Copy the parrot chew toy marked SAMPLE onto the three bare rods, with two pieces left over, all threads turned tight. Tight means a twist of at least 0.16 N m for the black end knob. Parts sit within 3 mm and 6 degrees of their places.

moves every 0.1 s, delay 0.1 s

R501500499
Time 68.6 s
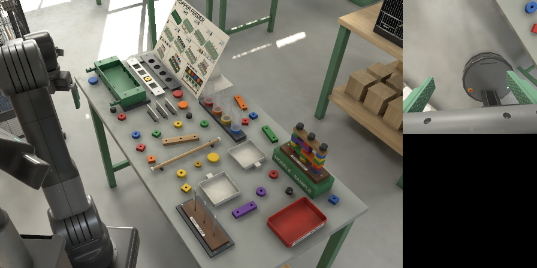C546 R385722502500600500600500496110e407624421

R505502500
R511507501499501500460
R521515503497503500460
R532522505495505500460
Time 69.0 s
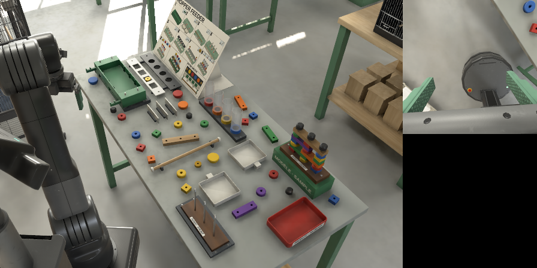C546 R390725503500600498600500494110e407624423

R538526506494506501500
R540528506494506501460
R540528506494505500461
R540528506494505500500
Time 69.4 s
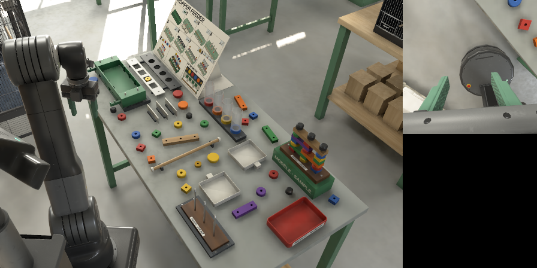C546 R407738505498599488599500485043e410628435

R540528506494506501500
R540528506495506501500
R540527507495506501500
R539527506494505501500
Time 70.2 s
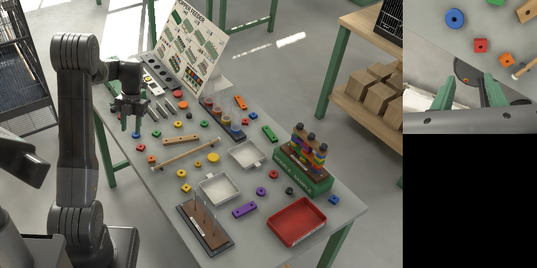C546 R440762511490596472595501469043e423642460

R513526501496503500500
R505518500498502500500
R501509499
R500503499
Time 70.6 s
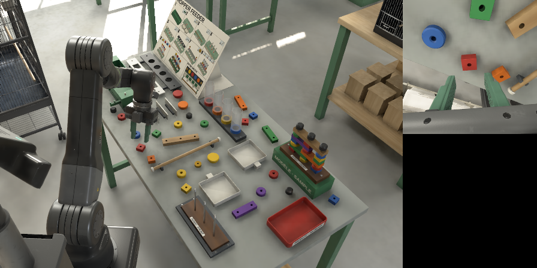C546 R445772512488594468593500464043e428650470

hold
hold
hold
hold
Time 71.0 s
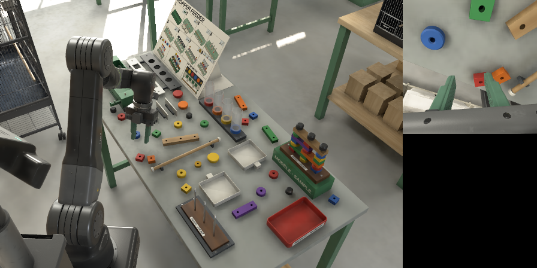C546 R445772512488594468593500464043e428650470

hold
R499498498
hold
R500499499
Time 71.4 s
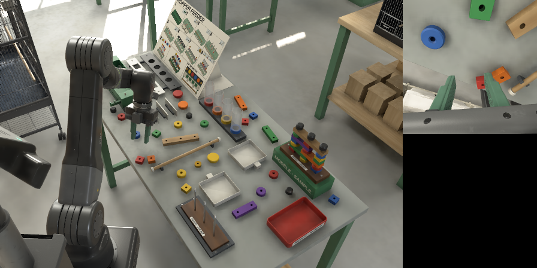C546 R445772511488594468593500464043e428650470

hold
hold
R500499496500493500500
R500499493500484500500
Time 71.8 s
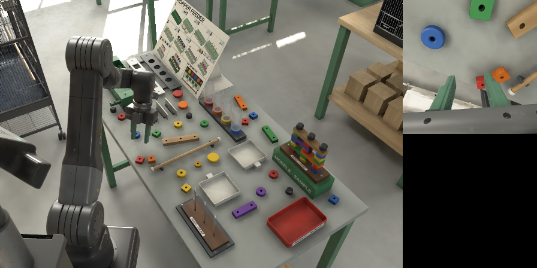C546 R445772511488594468594500466043e428650470

R500499489500474500500
R501499487500466500500
R502500485500463500500
R502500486500462500500
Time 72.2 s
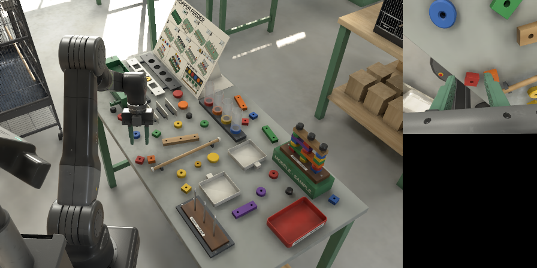C546 R445772506505594466599500516043e423648467

R501499487500462500500
R501499487500462499500
R501499488500462499500
R501499488500463500500
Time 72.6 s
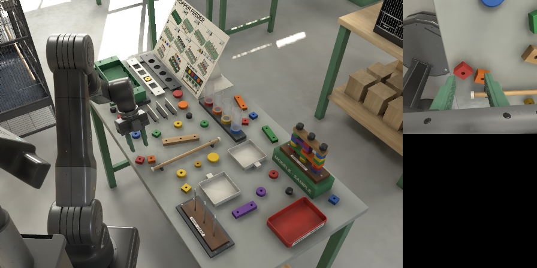C546 R446772500524594475573500568043e418643462

R500500489500465500500
R500500490501468500500
R500499492501476500500
R500499494500485500500
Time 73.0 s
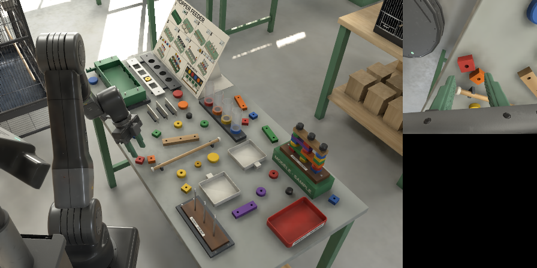C546 R446772496532594488534500594043e415639456

R500500498500493500500
hold
R500499499500500500500
hold
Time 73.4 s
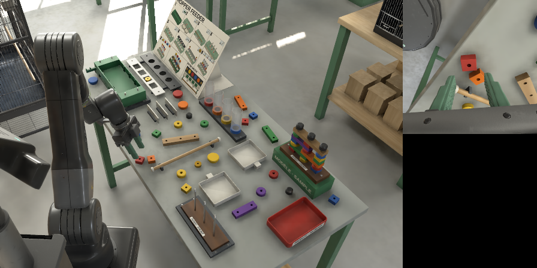C546 R446772496533594490528500596043e415638456

R500500499
R500507499
R500513499
R500518499
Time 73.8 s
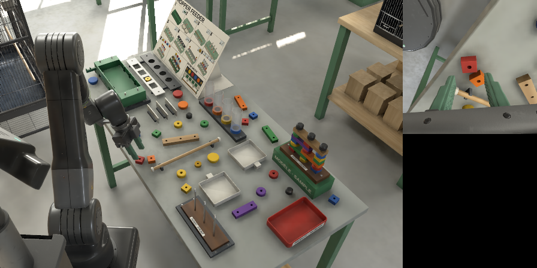C546 R446774496533594490528500596043e415639457

R500519499
R500516499
R500511499
R500506499
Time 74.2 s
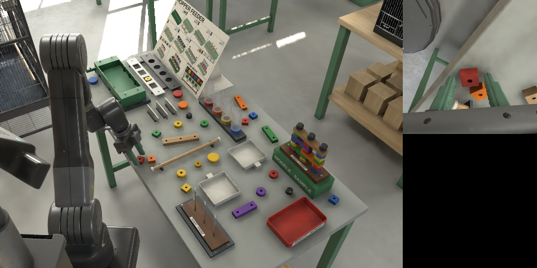C546 R446782496533594490528500596043e415645464

hold
R500499499
R500499499500500500460
R500499499500500500460
R500499499500500500460
hold
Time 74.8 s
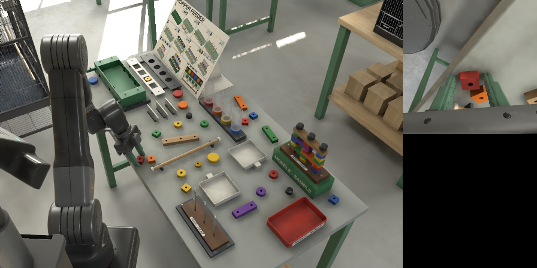C546 R446783496533594490528500596043e415645464

R500499499500500500467
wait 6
R500500499
hold
hold
R501491498501503500500
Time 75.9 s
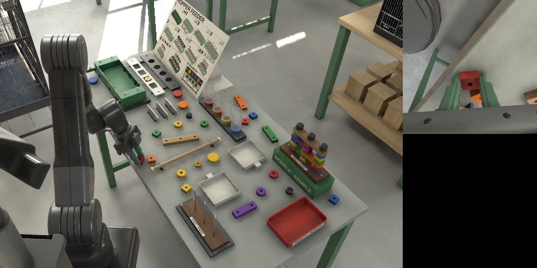C546 R446783496533594490528500596026e415645464

R504482496501505500500
R512475487500508500500
R520472477499512500500
R527474470500513500500
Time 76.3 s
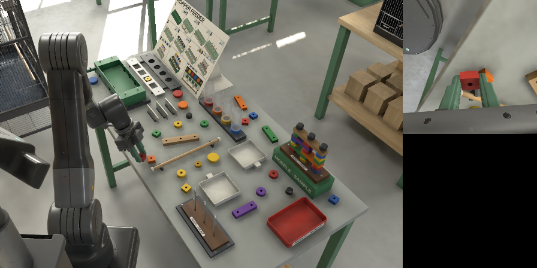C546 R449775492532594487537500593026e417640458

R531478467500513500500
R532480466500512500500
R532480465499512499500
R532480465499512499500
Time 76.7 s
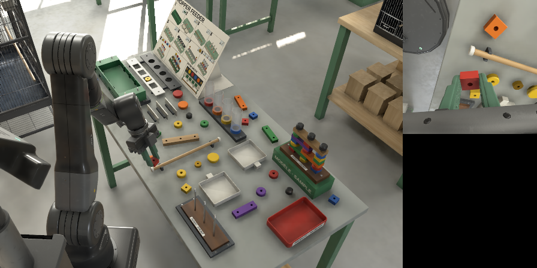C546 R463765478528594482555500584026e425633446

R532480466499512500500
R532480466500513500500
R531480466500513499500
R531480466499512499500
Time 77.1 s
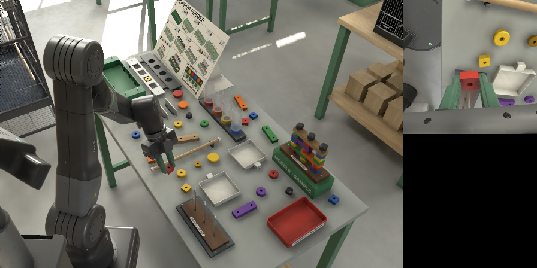C546 R478755461523594476572500570026e432626430

R531481467499512499500
R529482470499511499500
R524484474500509499500
R517489482500506499500
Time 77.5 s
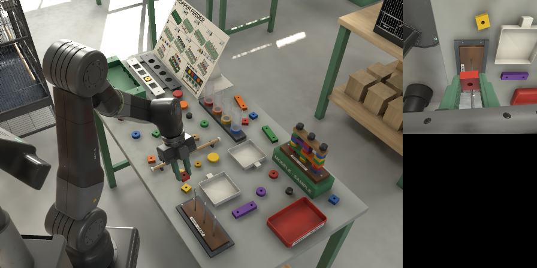C546 R491747447519594473582500557026e435624420

R510493489499504500500
R504497495
R501499499
hold
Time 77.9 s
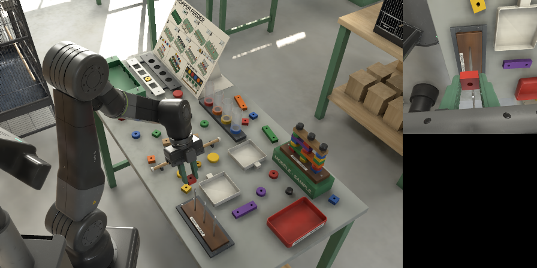C546 R494746444518594471584500554026e436624419

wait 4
R499500500
hold
hold
R503501495
R507502490500501500500
R508503489
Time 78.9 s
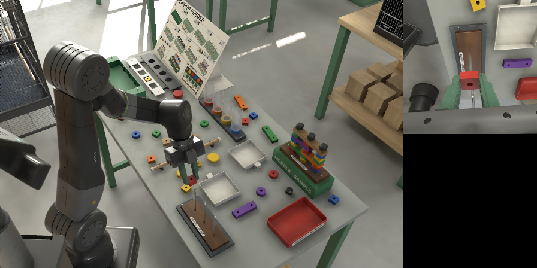C546 R495746443518594471584500554026e436624419

R506505490500501499500
R503507494
R501508498
R500506500
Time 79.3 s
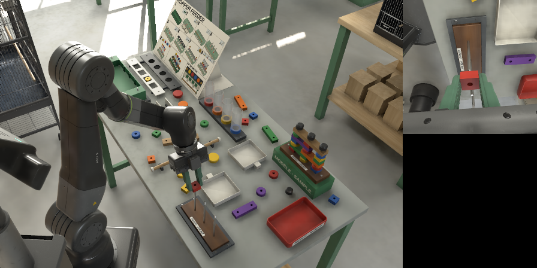C546 R497749440518594471585500553026e439625420

R499505500
hold
hold
hold
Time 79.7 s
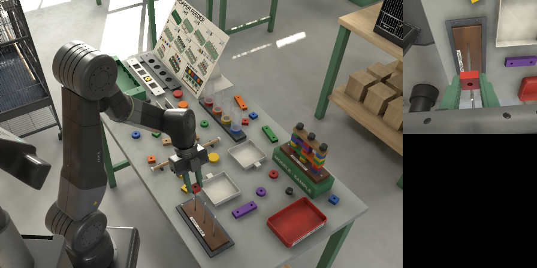C546 R497751440518594471585500553026e440625421

R499507499
R499516499
R500525500
R500532500
R499535500
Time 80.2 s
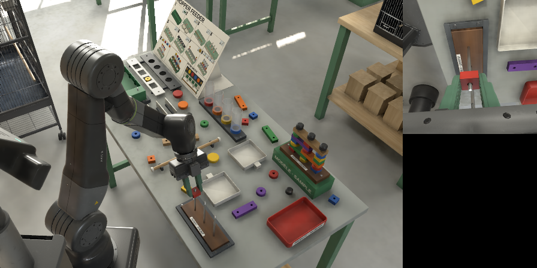C546 R497759440518594471585500553026e446629429

R499535500
R499531500
R499526500
R499518499
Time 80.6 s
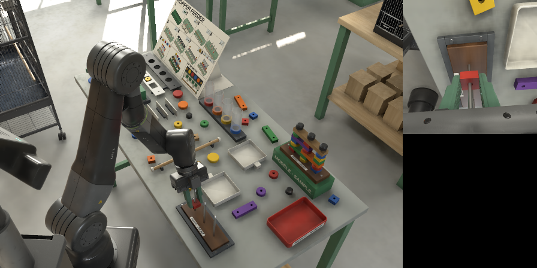C546 R497774440518594470585500553026e455636440

R499510499501500500510
R499504500
R499501500500500500500
hold
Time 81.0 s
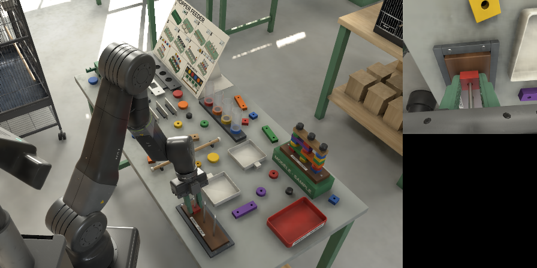C546 R497778440518594471585500553026e457638442

hold
R499499499
hold
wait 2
R498491502
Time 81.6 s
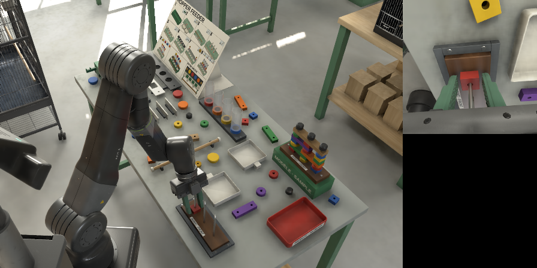C546 R497778440518594471585500553036e457638442

R496482506500502500500
R494477509500509500500
R493477514500518500514
R491484523500527500500
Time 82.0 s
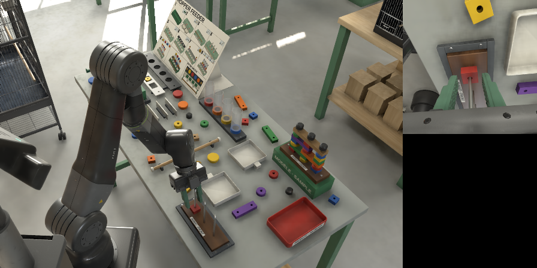C546 R496772442516594470588500548036e452635439

R489492532500533500500
R488496536500535500500
R488497536500535501500
R488496536500535501500
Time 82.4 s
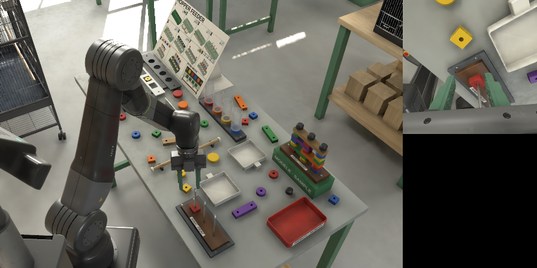C546 R491767457499594466600499496050e451637444

R489496536500535500500
R489498535500535500500
R490501532500534501500
R492508525501533501500
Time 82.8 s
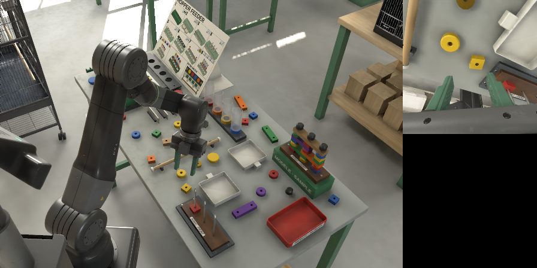C546 R487766471484594470587499451050e452640449

R494514517501531500500
R496514509500523500500
R498510503500513500500
R499505500501506500500
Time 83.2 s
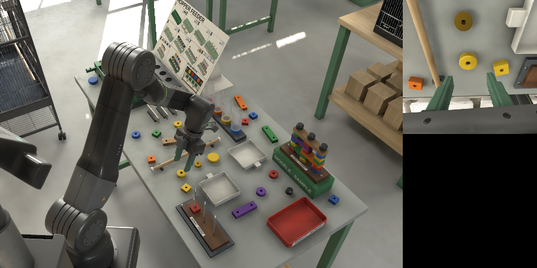C546 R485771480472594480557500418050e456644453

hold
hold
hold
hold
hold
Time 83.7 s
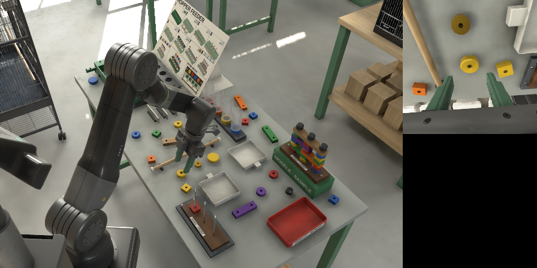C546 R485772480471594482553500415050e457645453

R499499498
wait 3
R498506499
R498513499
R498518499
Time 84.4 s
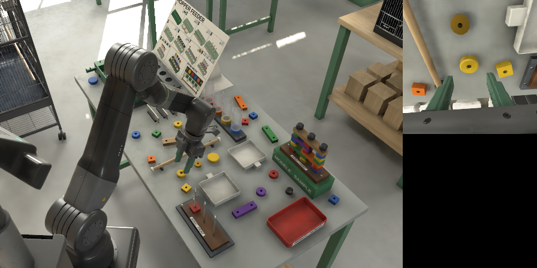C546 R484774480471594482553500415050e458645453

R498519499
R499516499
R499511499
R499505499
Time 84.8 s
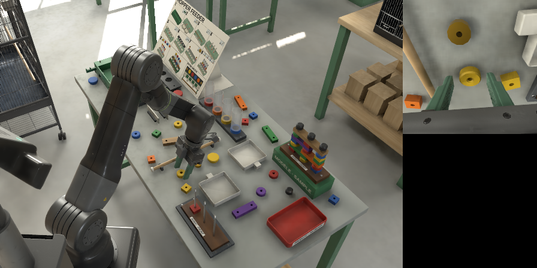C546 R484782480471594482553500415050e461650458

hold
hold
R500499499500500500460
R500499499500500500460
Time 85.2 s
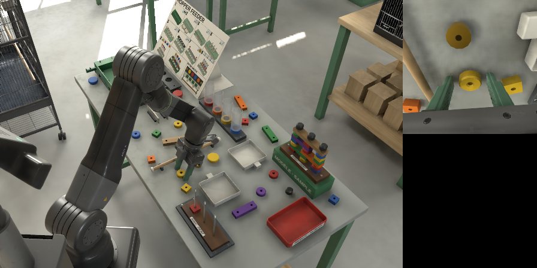C546 R484783480471594482553500415050e461650458

R499499499500500500460
hold
hold
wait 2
R499499499500500499467
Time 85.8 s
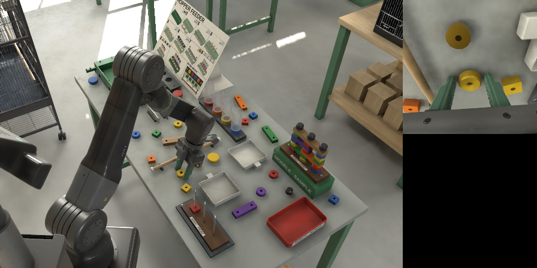C546 R484783480470594482553500415032e461651458

hold
hold
hold
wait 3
R499490499
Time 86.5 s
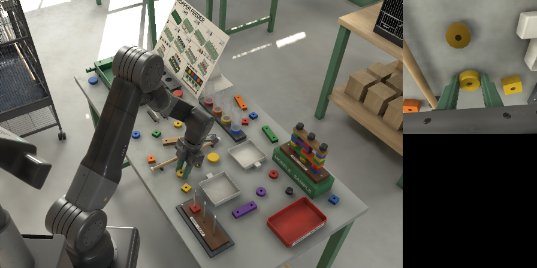C546 R484783480471594482553500415032e461650458

R499479499
R499465498
R501455497
R504451492
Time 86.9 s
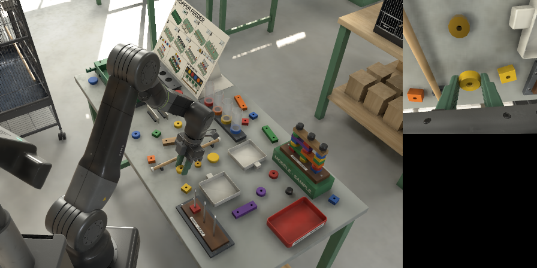C546 R484774480471594482553500415032e457645453

R507453484
R512460473
R517468464
R520477459
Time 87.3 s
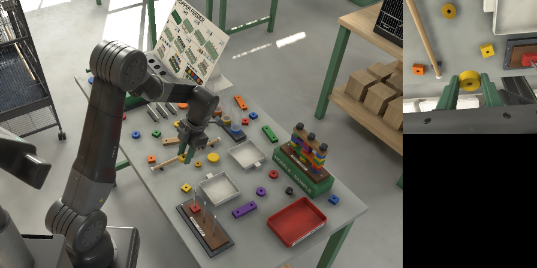C546 R488754473471594482553500415032e452635440

R522483456
R522486455
R522486455
R522486455
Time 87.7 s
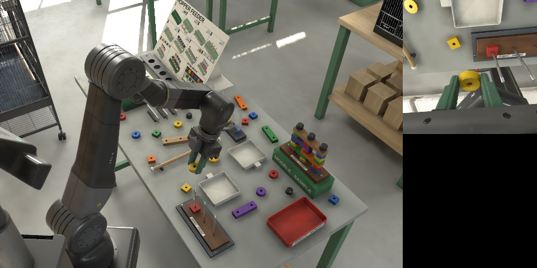C546 R498745452471594483553501415032e454630425

R522488456
R519498461
R515509469
R509514482
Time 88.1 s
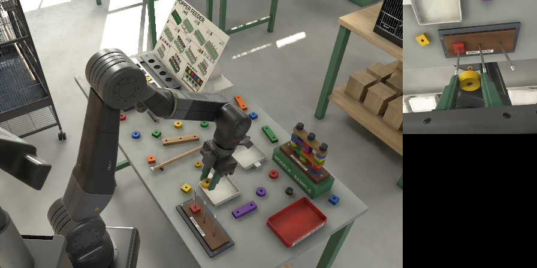C546 R507742435471594483553501415032e456629420

R503513494
R499508499
R499502500500500500500
hold
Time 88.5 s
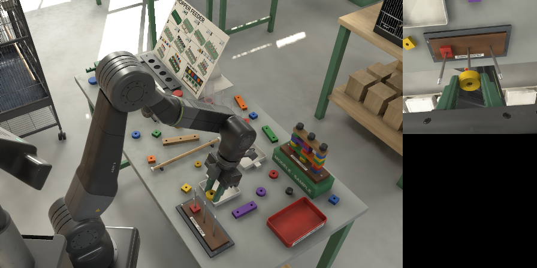C546 R509747430471594482553500415032e460631420

hold
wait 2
R499500501
hold
hold
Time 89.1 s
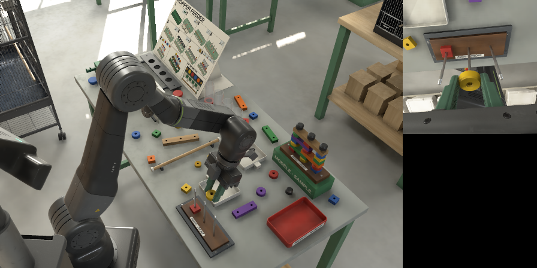C546 R509747431471594482553500415032e460631420

hold
R492500496
R486502492
R487504492
R492506495
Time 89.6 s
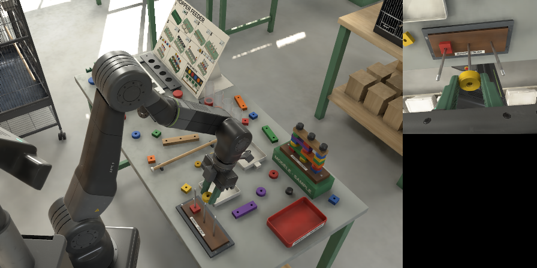C546 R506748428471594482553500415032e458630419

R496506498
R498505499
R498503500
hold
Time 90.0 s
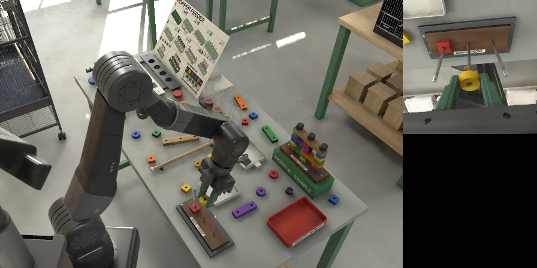C546 R504751428471594482553500415032e458630419

hold
hold
R500507500
R500515500
R499525500
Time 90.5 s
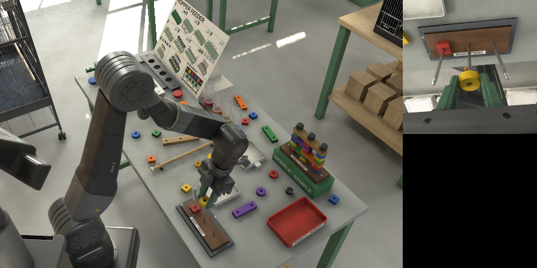C546 R504753428471594482553500415032e459631420

R498532499
R499535500
R499535500
R499531500
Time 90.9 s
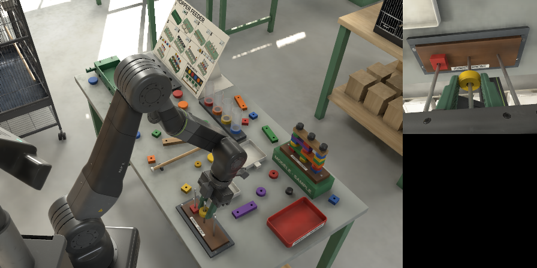C546 R504767428470594482553500415032e468636425

R499526500
R499518500
R499510499500500500511
R499504499
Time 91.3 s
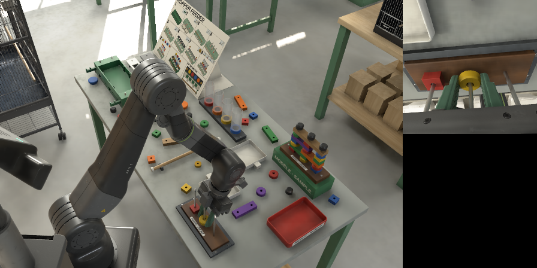C546 R504778428471594482553500415032e475642430

hold
hold
hold
hold
R502492502
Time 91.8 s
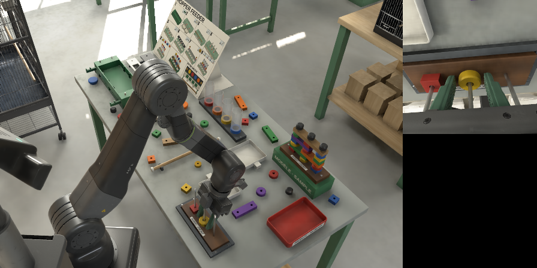C546 R504778428470594482553500415043e476643430

R504482503
R504471503
R503463502
R501456501
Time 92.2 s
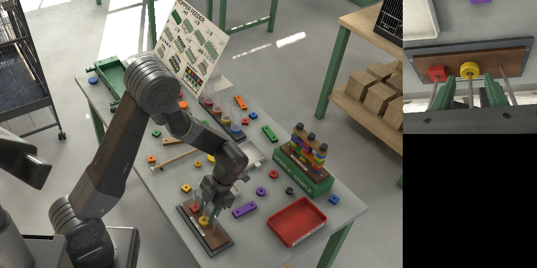C546 R506767429471594482553500415043e470637426

R500452500
R499454500
R499461499500500500500
R499472500
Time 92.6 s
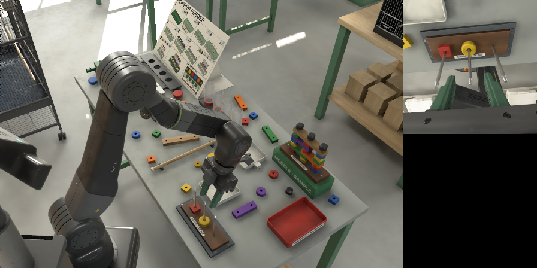C546 R506749429471594482553500415043e460631420

R499483500
R499492500
hold
hold
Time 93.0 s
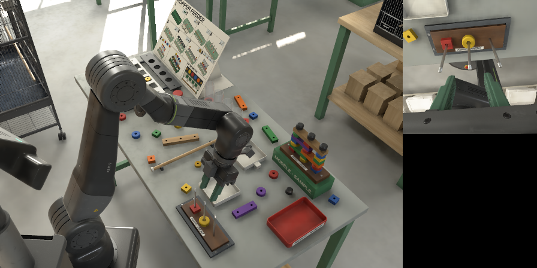C546 R506743429471594482553500415043e455628417

hold
B501500495
B503501486
B506502477
B508502468
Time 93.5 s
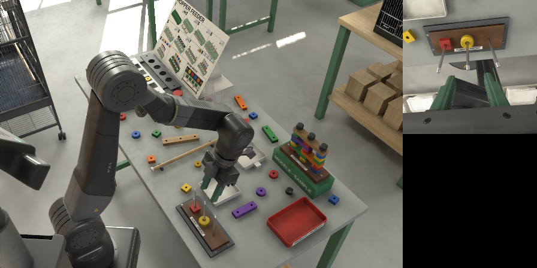C546 R507743427470594483550500414043e457628417

B510502459
B512503450
B514504443
B516504437
